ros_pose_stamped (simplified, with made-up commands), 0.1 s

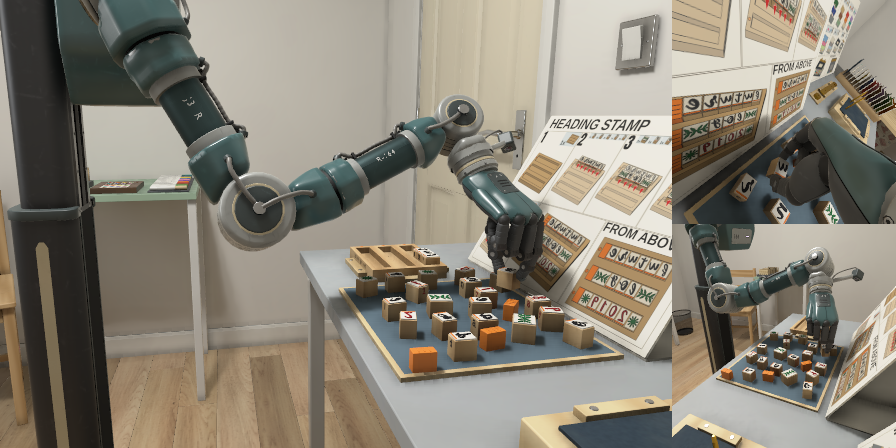R 576 -280 54, 1 1 -100, 41 -91 -1, 10, tips 15 28 124, 15 63 125, 7 44 68, -9 40 60, -21 40 54. Base. Camera 196 -936 263, 19 96 -20, 98 -19 0
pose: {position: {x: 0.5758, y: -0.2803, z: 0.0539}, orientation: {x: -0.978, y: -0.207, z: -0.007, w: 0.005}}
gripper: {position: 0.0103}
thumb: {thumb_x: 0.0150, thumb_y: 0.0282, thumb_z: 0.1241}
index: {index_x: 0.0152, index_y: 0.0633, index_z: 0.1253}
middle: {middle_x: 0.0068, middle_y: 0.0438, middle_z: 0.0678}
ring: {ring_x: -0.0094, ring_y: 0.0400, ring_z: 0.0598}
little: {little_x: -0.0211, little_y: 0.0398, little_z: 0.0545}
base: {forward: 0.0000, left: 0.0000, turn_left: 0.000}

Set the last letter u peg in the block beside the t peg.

pose: {position: {x: 0.5740, y: -0.2749, z: 0.0721}, orientation: {x: -0.976, y: -0.220, z: -0.004, w: 0.002}}
gripper: {position: 0.0000}
thumb: {thumb_x: 0.0169, thumb_y: 0.0489, thumb_z: 0.1174}
index: {index_x: 0.0188, index_y: 0.0424, index_z: 0.1174}
middle: {middle_x: 0.0068, middle_y: 0.0437, middle_z: 0.0648}
ring: {ring_x: -0.0094, ring_y: 0.0410, ring_z: 0.0568}
little: {little_x: -0.0211, little_y: 0.0408, little_z: 0.0525}
base: {forward: 0.0000, left: 0.0001, turn_left: 0.000}
